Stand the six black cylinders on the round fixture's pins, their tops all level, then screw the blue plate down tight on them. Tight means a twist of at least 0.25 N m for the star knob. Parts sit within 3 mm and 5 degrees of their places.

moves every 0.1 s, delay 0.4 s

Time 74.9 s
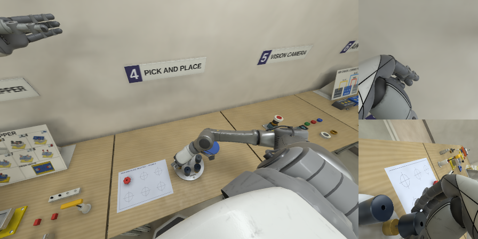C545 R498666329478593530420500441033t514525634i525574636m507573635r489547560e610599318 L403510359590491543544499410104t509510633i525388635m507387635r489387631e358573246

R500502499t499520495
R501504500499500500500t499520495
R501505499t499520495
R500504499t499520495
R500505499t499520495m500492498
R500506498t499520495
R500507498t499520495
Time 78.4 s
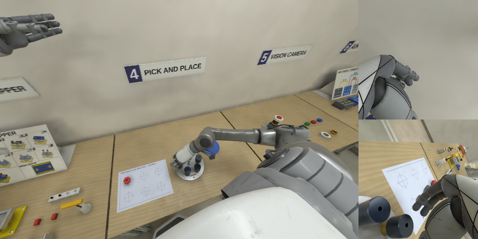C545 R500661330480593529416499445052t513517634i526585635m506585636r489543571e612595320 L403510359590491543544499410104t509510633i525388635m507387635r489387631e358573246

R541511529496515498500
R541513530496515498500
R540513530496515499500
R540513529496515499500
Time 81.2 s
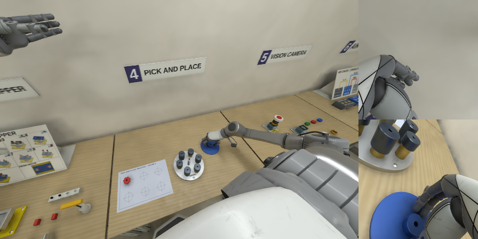C545 R554683369502599512401500516047t513519634i525582635m506582635r490543571e625591304 L402510359590491543544499410104t509510633i525388635m507387635r489387631e358573246

hold
Rt501504500i500495500m501495500
Rt501504500i500495500m501495500
Ri500495500m500495500
Rt501504500i500495500m500495500
Rt500499500i500494500m499500500
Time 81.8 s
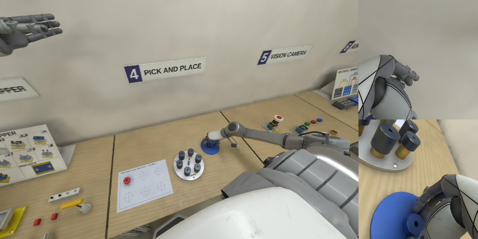C545 R554683369502599512401500516037t514524634i525578636m507577635r490543571e625591304 L402510359590491543544499410104t509510633i525388635m507387635r489387631e358573246

Rt500506499i500496499m500497499
R500500499t502520495i499491497m500491496r500500497
Rt503532489i498486495m500486494
Rt503533488i498484495m499485494r500500497
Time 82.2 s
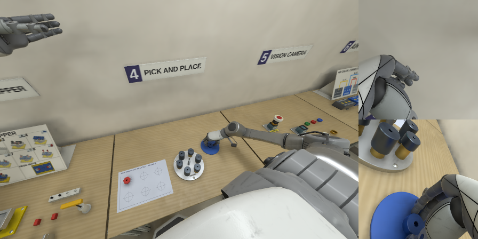C545 R554683369502599512401500516031t514525634i526573636m507573635r490543571e625591304 L402510359590491543544499410104t509510633i525388635m507387635r489387631e358573246

Rt503533488i498483495m499485494r500500497
Rt503533488r500500497
Rt503532488r500500497
Rt503533488r500500497
Rt503533488r500501497
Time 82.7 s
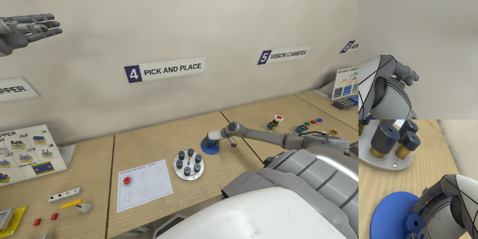C545 R554683369502599512401500517028t515528634i526573635m507571635r490544567e625591304 L402510359590491543544499410104t509510633i525388635m507387635r489387631e357573246

Rt503533488r500501497
Rt503533488
R499497498t503533488r499501498
R499495498t503533488
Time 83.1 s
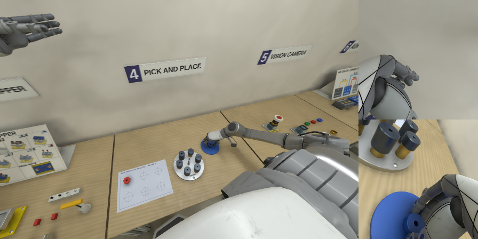C545 R554683369502599512401500517027t515528634i526572635m507571635r490544563e625591304 L402510359590491543544499410104t509510633i525388635m507387635r489387631e358573246

R500488499t503532488r500502499
R500481499t503532488
R500477499t503532488r500501500
R499475499t503532488
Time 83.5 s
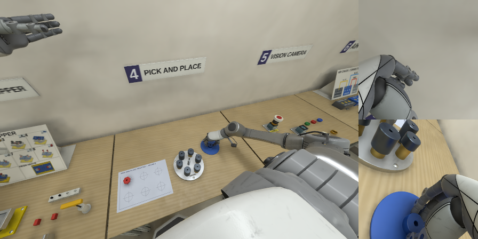C545 R553682369502599512401500516028t515528634i526573635m507571635r489545560e625591304 L402510359590491543544499410104t509510633i525388635m507387635r489387631e357573246

R499478499t503532488
R499484499t503532488e502493502
R500491499t503532488
Rt503532488
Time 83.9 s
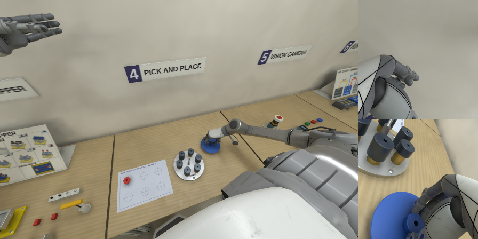C545 R553674369502599512401500516027t515529634i526573635m507571635r489547560e627584305 L402510359590491543544499410104t509510633i525388635m507387635r489387631e357573246

Rt503532488
Rt503532488
R499497498t503532488
R498491498500498500500t503532488i497482494
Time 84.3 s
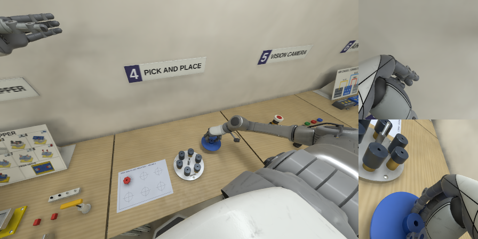C545 R554670369502599512401500517027t515529634i526573635m507571635r489547560e628581305 L402510359590491543544499410104t509510633i525388635m507387635r489387631e357573246

R496484496500496500500t503532488
R489478490500494500500t503532488
R481475483500492500500t503532488
R471476474500489500500t503532488
R464479468499488500500t503532488
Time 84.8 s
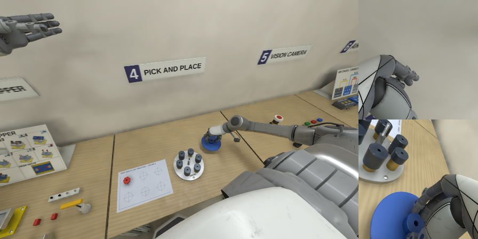C545 R553668369502599512401500515027t515529634i526573635m507571635r489547560e629579305 L402510359590491543544499410104t509510633i525388635m507387635r489387631e357573246

R461481465499487501500t503532488
R460482464499486501500t503532488
R460482464499486501500t503532488
R460483465499487501500t503532488e486511516
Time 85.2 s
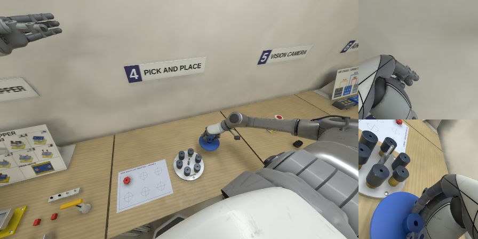C545 R542658359501599512400501500027t515529634i526573635m507571635r489547560e629573309 L402510359590491543544499410104t509510633i525388635m507387635r489387631e357573246

R462486467499488501500t503532488
R467491470499489500500t503532488
R473499476499491500500t503532488
R480506482499493501500t503532488
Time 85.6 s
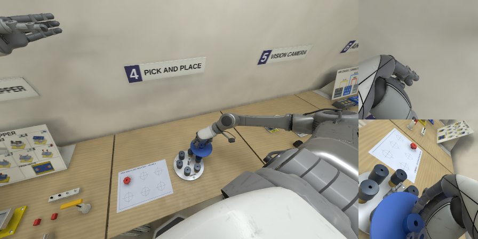C545 R528653346498599512402500482027t515529634i526573635m507571635r489547560e625573315 L402510359590491544544499410104t509510633i525388635m507387635r489387631e358573246

R489509489499495501500t503532488
R495509494500496500500t503532488
R499505497500498500500t503532488
Rt503532488
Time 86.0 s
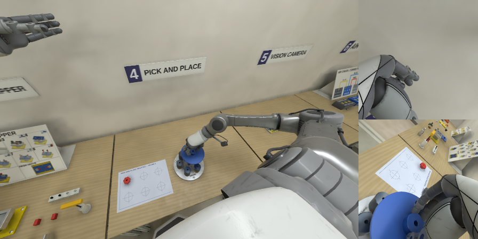C545 R514652335496599510405500467027t515529634i526573635m507571635r489547560e619580320 L403510359590491544544499410104t509510633i525388635m507387635r489387631e358573246

R500498499t503532488
Rt503532488
R499499499t503532488
R500501499t503532488
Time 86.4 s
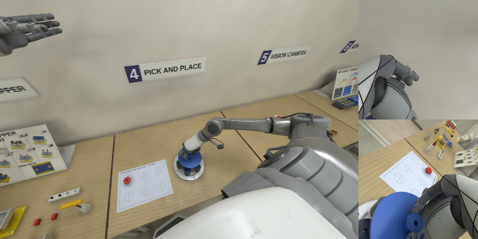C545 R513655334496599510407499464027t515528634i526573635m507571635r489547560e617583320 L403510359590491543544499410104t509510633i525388635m507387635r489387631e358573246

R500503499t503532488
R500503499t503532488
R500503499t503532488
R500505499t503532488
R500508498t503532488
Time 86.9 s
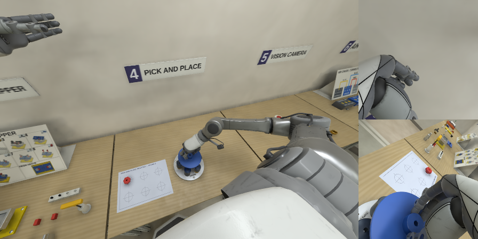C545 R513655334495599510407499464027t515528634i526573635m507571635r489547560e617584320 L403510359590491543544499410104t509510633i525388635m507387635r489387631e358573246

R500509498t502532488
R500509499t502532488m500485495
R500509499t502532488
R500509498t502532488
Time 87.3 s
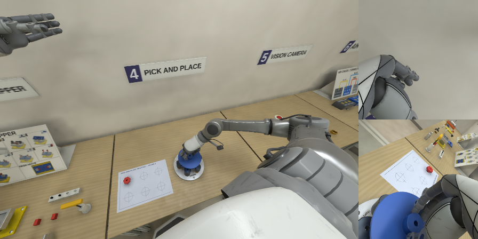C545 R513659334495599510407499464027t515528634i526573635m507571635r489547560e617586320 L403510359590491543544499410104t509510633i525388635m507387635r489387631e358573246

R500506498t502532488m499485494
R500503499t502532488
R500501499t502532488
Rt502532488
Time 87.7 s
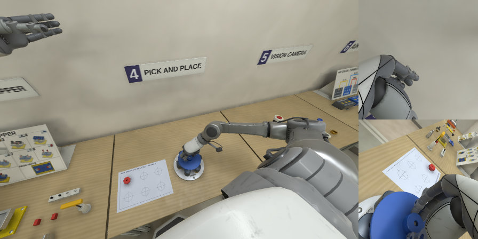C545 R513663334495599510407499464028t515528634i526573635m507572635r489547560e616589319 L403510359590491543544499410104t509510633i525388635m507387635r489387631e358573246

Rt503532488
Rt503532488
Rt502525492i498486496m499489496
Rt500509498i499495499m500496499
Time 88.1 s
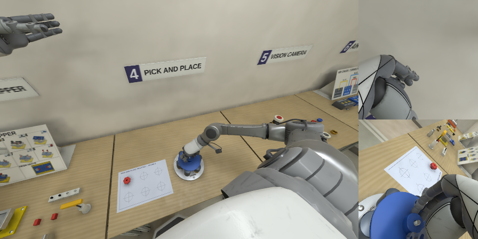C545 R513664334495599510407499464028t515528634i526573635m507572635r489547560e616589318 L403510359590491543544499410104t509510633i525388635m507387635r489387631e358573246

Rt500499500i500501500m501500500
Rm500501500
R500500499i500501500
Rt500500499i500501500m500501500
Rt500498500i500503500m500503500
Rt499494500i500507500m500507500r500499503
Rt499493500i499509499m500508499r500499505
Rt499496500i499509499m500505499r500499506
Ri500503500r500499506
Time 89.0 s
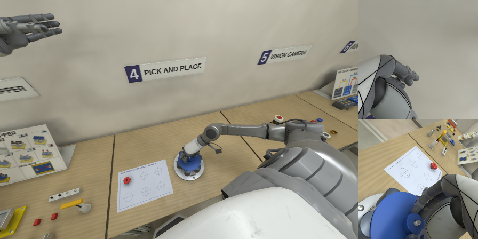C545 R513665334495599510407499464033t515526634i526575636m507574636r489547560e616590319 L403510359590491543544499410104t509510633i525388635m507387635r489387631e358573246

Ri500498501r500499505
R500498499i500496501m500500501r500498504
R500495499t500501500i500497500
R500491499
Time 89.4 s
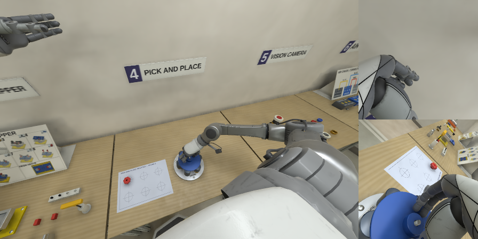C545 R513665334495599510407499464048t514520634i525585635m507582635r489545566e616590318 L403510359590491543544499410104t509510633i525388635m507387635r489387631e358573246

R500485499
R498480498500499499500t500498500i500502500m500502500
R490477496500497499500t499496500i500504500m500504499
R480478493499493499500i500504500
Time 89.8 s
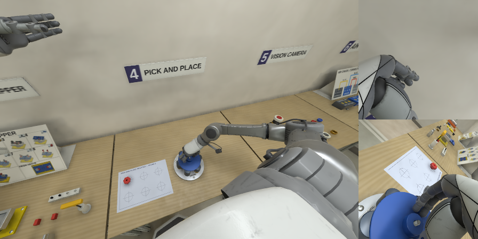C545 R513664334495599510407499464045t514520634i525581635m507582636r489543571e616589319 L403510359590491543544499410104t509510633i525388635m507387635r489387631e358573246

R465488489499490499500
R452500486498488499500
R446508485499487499500
R445511484499487499500
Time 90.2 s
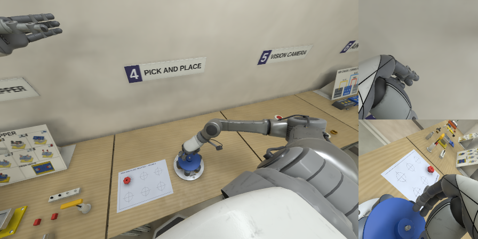C545 R510655334496599510408500462050t513518634i525584635m507584635r489543571e614586323 L403510359590491543544499410104t509510633i525388635m507387635r489387631e358573246

R446511484499487499500
R447511483498487499500
R447512483499487499500
R447512484499488499500
